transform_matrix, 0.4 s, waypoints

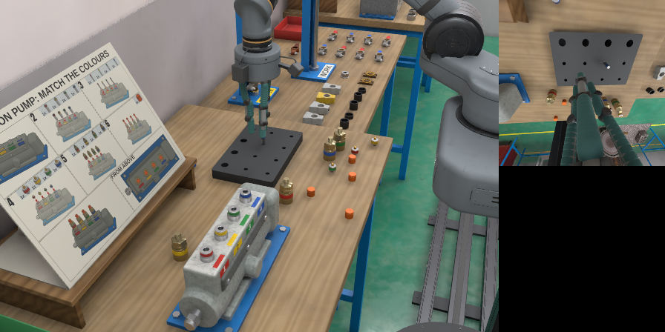R 552 -95 874, 0 1 -100, 66 -75 -1, 22. Base. Camera 182 950 1512, 30 -78 -56, -94 -34 -3
matrix: 0.752 0.660 -0.003 0.552 0.660 -0.751 0.009 -0.095 0.004 -0.009 -1.000 0.874; gripper: 0.022
base: 0.000 0.000 0.000

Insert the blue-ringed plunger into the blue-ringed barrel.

matrix: 0.753 0.658 0.002 0.567 0.658 -0.753 0.005 -0.169 0.004 -0.002 -1.000 0.853
